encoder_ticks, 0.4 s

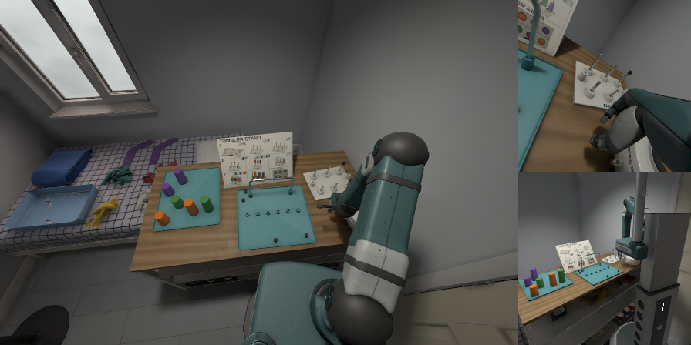R joints 12 57 121 -36 0, 520 -81 90, 1 0 -100, 98 -21 1, 15, tips 15 26 124, 15 68 126, 6 43 74. Torso joints 815. Base. Camera 13 188 959, 60 12 -79, 20 -98 0
2183,2700,3428,1640,2048,15,15,26,124,15,68,126,6,43,74,815,0,0,2048

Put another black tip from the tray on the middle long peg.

2123,2742,3567,1459,2051,15,15,26,124,15,68,126,6,44,74,815,0,0,2048
